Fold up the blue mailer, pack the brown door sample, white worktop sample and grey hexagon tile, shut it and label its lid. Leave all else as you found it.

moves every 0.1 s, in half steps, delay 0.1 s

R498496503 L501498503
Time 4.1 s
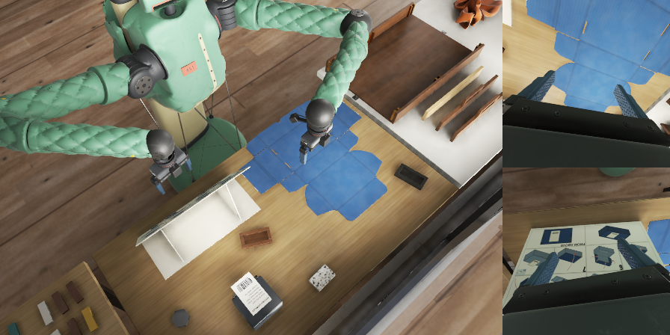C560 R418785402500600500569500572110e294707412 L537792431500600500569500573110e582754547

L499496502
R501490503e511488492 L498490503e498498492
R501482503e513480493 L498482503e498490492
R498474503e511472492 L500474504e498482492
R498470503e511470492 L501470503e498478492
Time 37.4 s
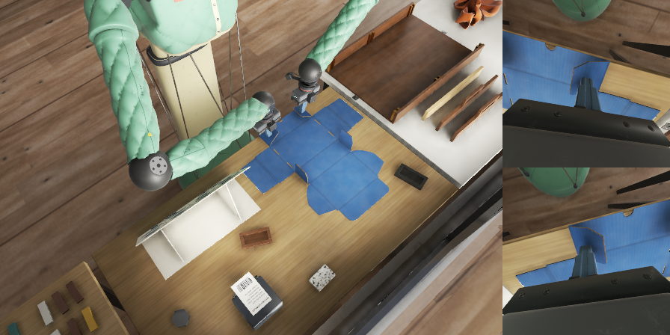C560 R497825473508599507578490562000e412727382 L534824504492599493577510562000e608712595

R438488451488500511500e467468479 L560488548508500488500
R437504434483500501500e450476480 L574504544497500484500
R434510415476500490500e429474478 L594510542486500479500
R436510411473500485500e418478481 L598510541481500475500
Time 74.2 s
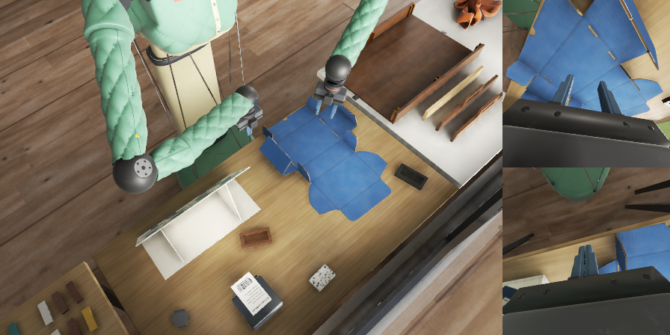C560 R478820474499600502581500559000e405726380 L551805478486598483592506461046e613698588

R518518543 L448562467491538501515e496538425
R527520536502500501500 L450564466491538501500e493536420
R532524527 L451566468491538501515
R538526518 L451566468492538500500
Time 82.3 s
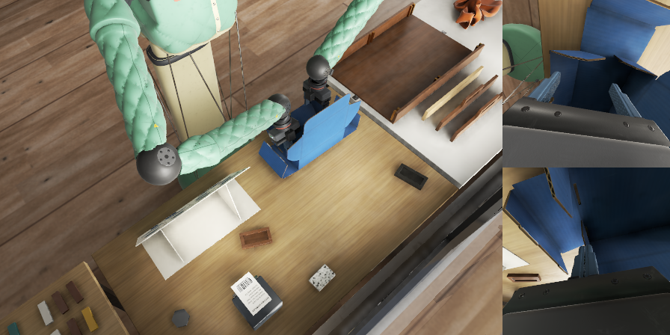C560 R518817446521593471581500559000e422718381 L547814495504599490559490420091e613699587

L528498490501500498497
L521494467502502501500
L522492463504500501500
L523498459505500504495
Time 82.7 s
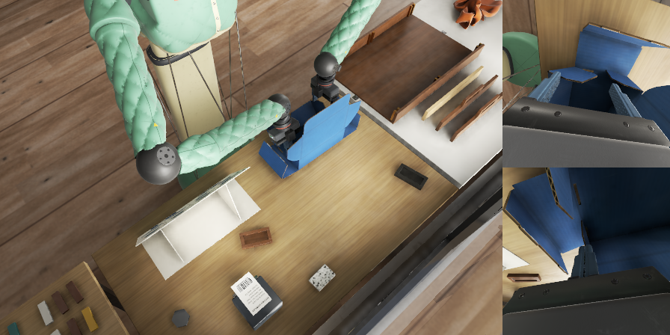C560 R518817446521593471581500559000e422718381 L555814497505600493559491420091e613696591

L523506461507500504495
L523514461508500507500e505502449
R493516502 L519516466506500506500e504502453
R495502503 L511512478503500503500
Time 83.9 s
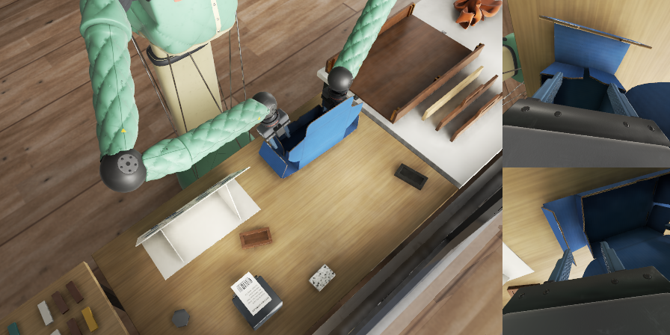C560 R509802450530595501577475559052e399712374 L562816486500600500559500419084e614696581

R452488512531496489529
R449502509532496485500
R450522507529496482509e410510506
R453556504526496479500
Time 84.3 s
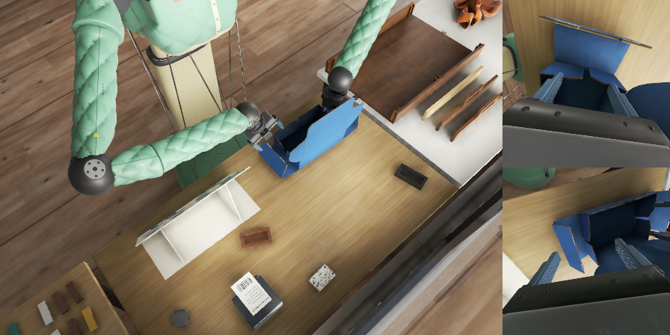C560 R499800452537590523572456554102e378713373 L562816486500600500559500419084e614696581

R468582503522498477500
R494598513517500480500
R516590522511500485500e518560522
R517556518505500491500
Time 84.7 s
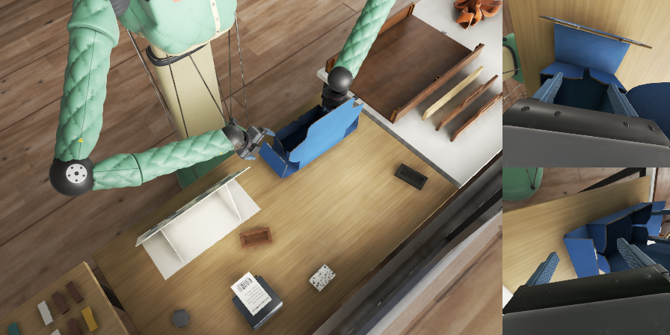C560 R493816453550578537563438546109e365722377 L562816486500600500559500419084e614696581

R508518507
hold
hold
R508502509
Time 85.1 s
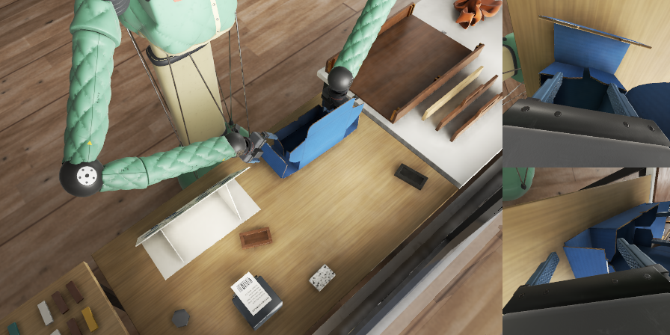C560 R496823455553575539561434545109e367728379 L562816486500600499559500419084e614696581

R521502515
R520488517499502502500
R516472516499502504500
R519462519
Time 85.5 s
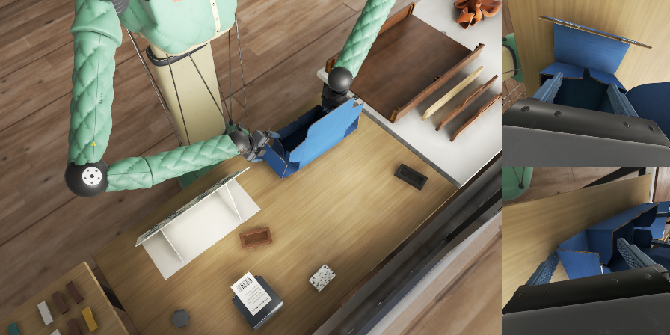C560 R499823457553576539561435545109e369730380 L562816486500600500559500419084e614696581

R526456523e538490493
R531460527 L497510503
R535464528 L497516503
R535472528
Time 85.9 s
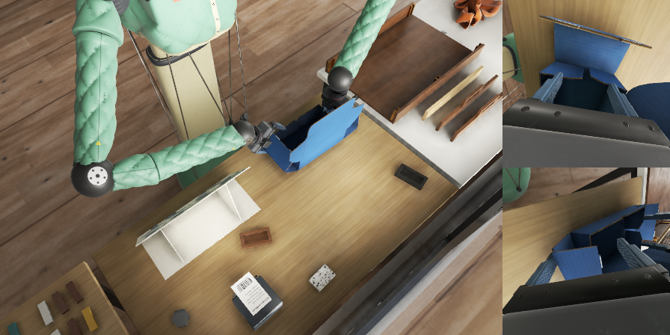C560 R505814462552577538562436545109e377730380 L562816486500600499559499419083e614696581

R532480525 L497516503
R528488523
R524492518501500498494e533504502
R512496510 L497516503502500501500
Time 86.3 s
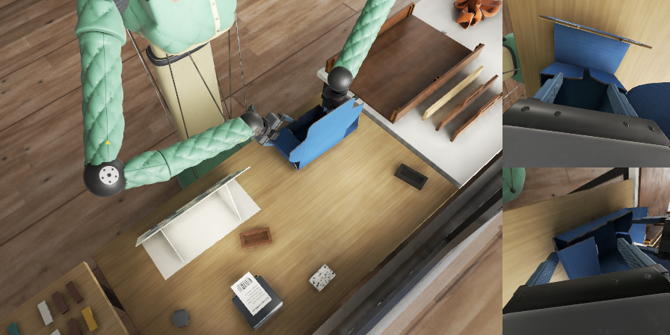C560 R512811467551577538563436545109e384732381 L562816486500600499559499419083e614696581

R498502499500500500469
R488510492501498503500
R483516488504496508460
R483520488503496518460
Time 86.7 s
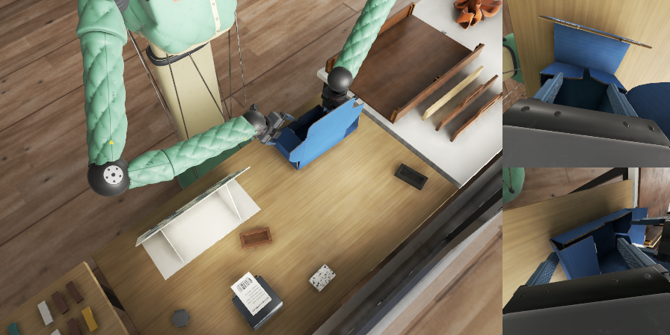C560 R512812467551577538563437545109e384731380 L562816486500600500559499419083e614696580

R486524491500494527460
R491522495496492534463
R494520498494492538473e588460492 L497516503
R496522501492492537500
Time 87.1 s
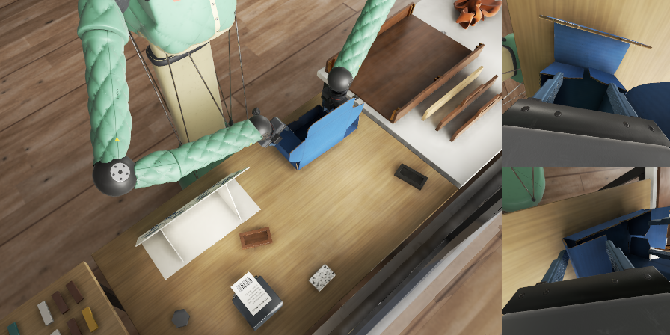C560 R509817465531586540573451548058e397723377 L562816486501600500559499419083e614696580

R496522501492492537488
R492524500492494537500
R494526500492494537493
R492526498492492539500
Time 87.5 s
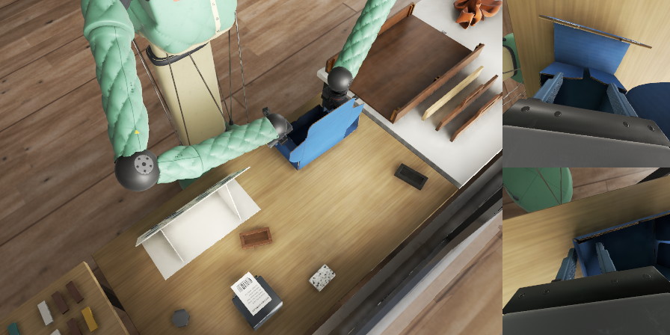C560 R509822464508593537580472553035e410720378 L562816486501600499559499419083e614696580

R492526498493492536491e579496523
R490526497495494530500
R489528496497496522493
R485530495500498513500
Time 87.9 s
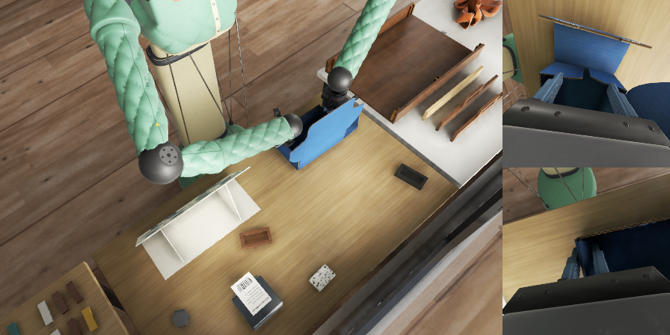C560 R508826464482593532581495558021e425718382 L562816486500600499559499419083e614696580

R484532497501500504496
R484530499503500503500
R485526502505500506485
R484528503508500507500
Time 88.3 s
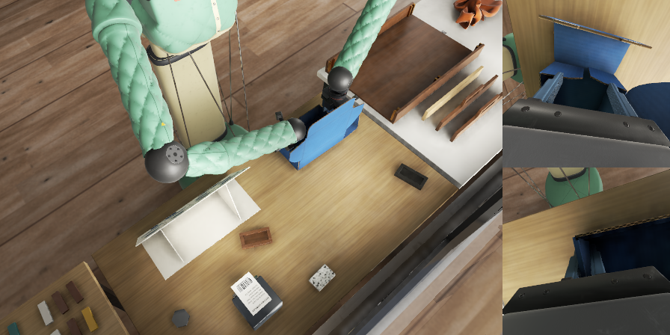C560 R507831463477592532581499559014e426721384 L562816486500600499559499419083e614696580

R487532507510502507500
R486534506
R486534506510502507500
R486534506512502508510
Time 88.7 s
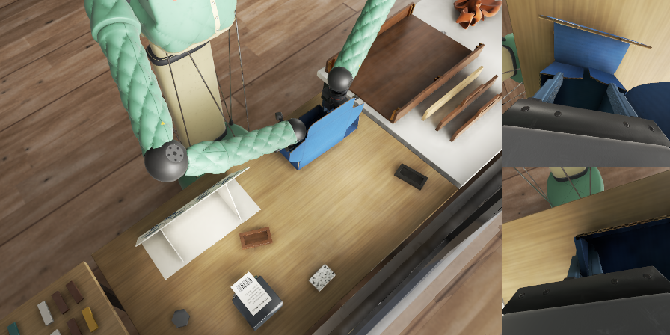C560 R506831463476592532580500559008e427721384 L562816486501600499559499419082e614696580

hold
R486534506
hold
R485528508512502510492
